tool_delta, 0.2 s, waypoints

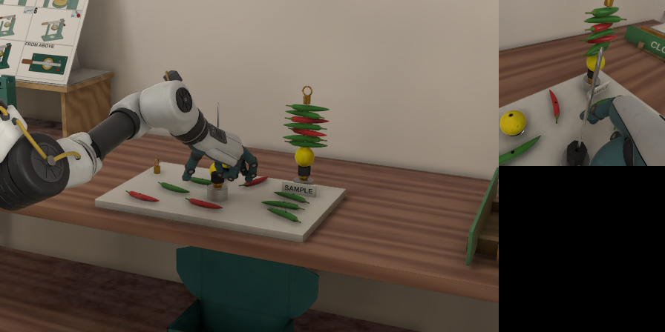R -50 494 1505, -9 88 46, 98 0 19, 96, tips 15 -12 123, 23 102 126, 7 106 125, -10 40 66, -21 39 59. Base. Camera 1380, 1 30 95, 100 -2 0

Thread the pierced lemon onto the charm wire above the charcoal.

R502500487500500500479t500517502i501491500m500488500r500500500l500500500 B500500500
